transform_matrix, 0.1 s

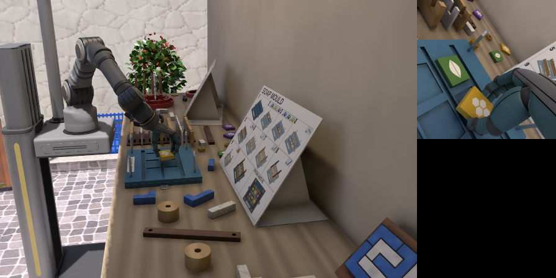R 379 -385 58, 0 0 -100, 95 32 0, 37, tips 13 14 104, 18 63 105, 4 64 105. Base. Camera 329 -1545 490, 16 94 -32, 99 -16 0
matrix: -0.318 0.948 -0.003 0.379 0.948 0.318 -0.003 -0.385 -0.002 -0.004 -1.000 0.058; gripper: 0.037; thumb: 0.013 0.014 0.104; index: 0.018 0.063 0.105; middle: 0.004 0.064 0.105
base: 0.000 0.000 0.000

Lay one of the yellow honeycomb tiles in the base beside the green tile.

matrix: -0.140 0.990 -0.003 0.387 0.990 0.140 -0.002 -0.381 -0.002 -0.003 -1.000 0.054; gripper: 0.022; thumb: 0.014 0.031 0.101; index: 0.018 0.052 0.103; middle: 0.004 0.058 0.104
